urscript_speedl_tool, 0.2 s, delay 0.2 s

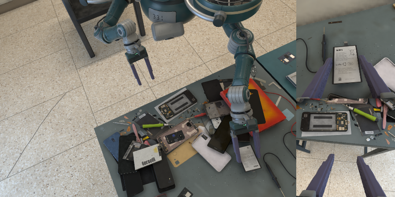R -110 822 577, 21 87 -45, -91 0 -42, 50. L 251 856 241, 15 68 -71, -98 0 -21, 59. Camera 1665, -10 86 50, 99 12 0

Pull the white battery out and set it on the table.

speedl(in_tool([0.000, 0.000, 0.000, 0.00, 0.00, 0.00]), a=5) # right
rq_move(97) # right
speedl(in_tool([-0.039, -0.001, 0.030, 0.00, 0.00, 0.00]), a=5) # left
rq_move(108) # left
